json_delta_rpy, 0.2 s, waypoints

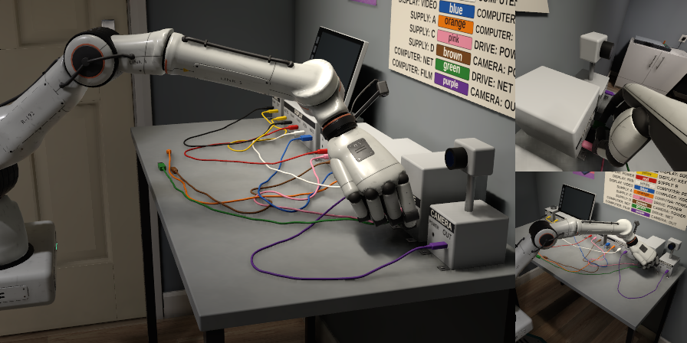R 809 -366 830, 39 6 -92, 4 -100 -5, 1, tips 23 51 154, 26 82 156, 9 64 89, -15 62 79, -31 59 72. Base. Camera 268 -1483 1327, 23 92 -31, 97 -24 -1

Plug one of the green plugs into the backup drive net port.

{"arm": {"position": {"x": 7.2, "y": 2.9, "z": -0.9}, "rotation": {"roll": 0.1, "pitch": 0.2, "yaw": 0.1}, "thumb": {"thumb_x": 4.9, "thumb_y": 18.5, "thumb_z": -8.9}, "index": {"index_x": 4.5, "index_y": -19.8, "index_z": -11.6}, "middle": {"middle_x": 0.0, "middle_y": 0.0, "middle_z": 0.1}, "ring": {"ring_x": 0.5, "ring_y": -0.3, "ring_z": 0.2}, "little": {"little_x": 0.7, "little_y": -0.1, "little_z": 0.2}}, "base": {"forward": 0.2, "left": 0.0, "turn_left": 0.0}}
